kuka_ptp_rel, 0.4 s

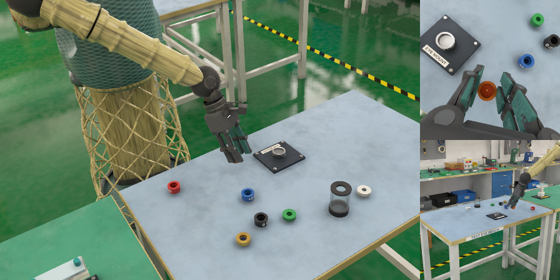R joints 114 -4 52 96 87 37 65, 700 286 76, 32 26 -91, 64 -77 0, 34. Torso joints 639. Base. Camera 1662 18 852, -79 16 -59, 26 96 -9

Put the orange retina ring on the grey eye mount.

PTP_REL {A1 -2.20, A2 -6.59, A3 3.61, A4 -5.75, A5 3.02, A6 1.99, A7 -5.24}
GRIP(25.4)
